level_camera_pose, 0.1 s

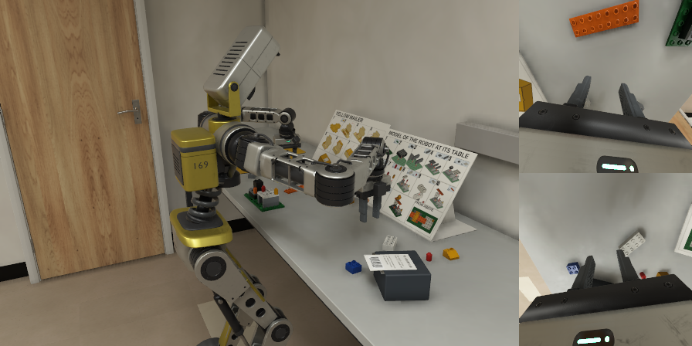R 306 532 1158, 0 100 0, 86 0 51, 40. L 98 545 1774, -1 99 12, -99 1 -17, 51. Base. Camera 644, -1 32 95, 100 4 0
R577633540500600500586500551040 L524636694499599512401501483051 B500500500

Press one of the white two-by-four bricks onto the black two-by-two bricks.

L526637703494598519404500471051
